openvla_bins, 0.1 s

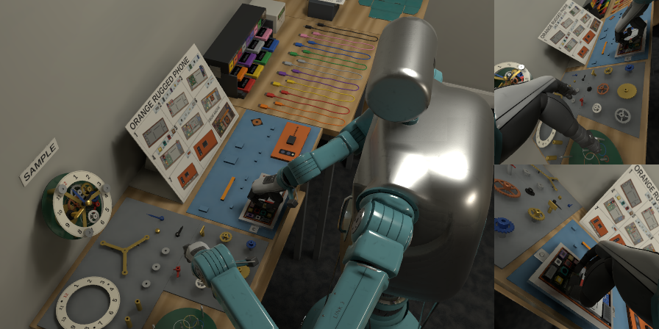R 50 124 1570, 1 68 73, -92 -28 28, 1, tips 18 34 107, 19 56 108, 7 43 65. L -100 260 1264, 1 68 73, 50 63 -59, 96, tips 15 12 123, 21 -106 124, 4 -106 125. Base. Camera 1253, -1 -68 -73

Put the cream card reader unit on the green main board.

128 129 128 128 128 128 1 128 128 128 128 128 128 128 128 128 128 128 128 128 128 128 255 128 128 128 128 128 128 128 128 128 128 128 128
